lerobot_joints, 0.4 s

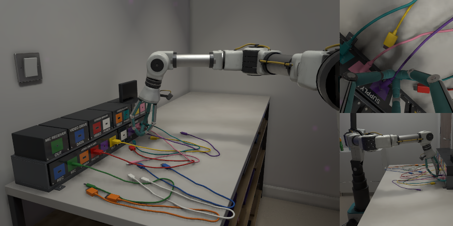R joints 100 58 -92 77 -95 74 95, 706 -370 40, 29 -1 -96, -24 97 -8, 0, tips 0 -9 199, 2 1 199, -5 2 199. Torso joints 249. Base. Camera 199 549 393, 37 -89 -25, -93 -38 -1
{"j1.pos": 100.4, "j2.pos": 57.7, "j3.pos": -92.2, "j4.pos": 76.7, "j5.pos": -95.0, "j6.pos": 74.5, "j7.pos": 95.3, "grip.pos": 0, "thumb_x.pos": 0.0, "thumb_y.pos": -9.1, "thumb_z.pos": 198.6, "index_x.pos": 2.1, "index_y.pos": 0.7, "index_z.pos": 199.3, "middle_x.pos": -5.2, "middle_y.pos": 2.5, "middle_z.pos": 198.8, "t1.pos": 248.6, "forward.pos": 0.0, "left.pos": 0.0, "turn_left.pos": 0.0}

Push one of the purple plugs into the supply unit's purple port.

{"j1.pos": 100.4, "j2.pos": 57.5, "j3.pos": -92.2, "j4.pos": 76.3, "j5.pos": -95.0, "j6.pos": 74.5, "j7.pos": 95.2, "grip.pos": 12, "thumb_x.pos": 0.0, "thumb_y.pos": 8.8, "thumb_z.pos": 190.9, "index_x.pos": -22.3, "index_y.pos": -13.1, "index_z.pos": 185.8, "middle_x.pos": 17.7, "middle_y.pos": -10.0, "middle_z.pos": 186.8, "t1.pos": 248.6, "forward.pos": 0.0, "left.pos": 0.0, "turn_left.pos": 0.0}
